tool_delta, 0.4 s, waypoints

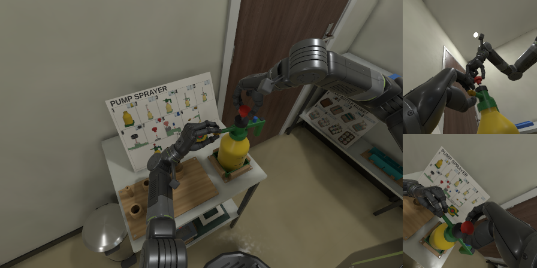R 147 398 441, 0 100 0, -64 0 77, 29, tips 15 24 124, 23 68 125, 6 68 125, -10 43 56, -22 42 51. L 64 482 412, 94 1 34, 3 99 -11, 17, tips 14 -31 124, 24 -62 126, 7 -63 126, -10 -43 56, -22 -41 51. Base. Camera 703, 3 76 64, 100 -3 0

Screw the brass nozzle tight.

R500500500501501500486t499513497i499492498m501494498r500500500l500500500 L500499498500493411507t500503500i499496500m500497500r500502508l501502506 B500500500
